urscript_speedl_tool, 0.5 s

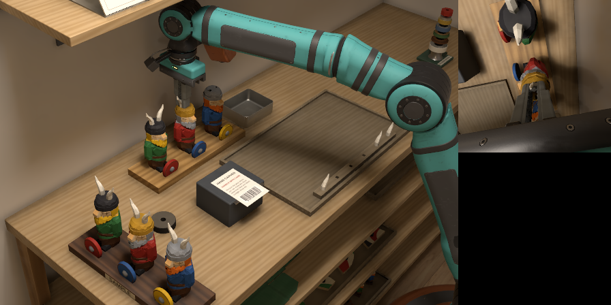R -87 878 1342, 0 100 0, -76 0 65, 10. Base. Camera 1043, 2 61 79, 100 -3 0

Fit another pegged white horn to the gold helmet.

speedl(in_tool([-0.001, -0.001, -0.016, -0.01, -0.01, 0.00]), a=5)
rq_move(179)
set_base([0.000, 0.000, 0.000])
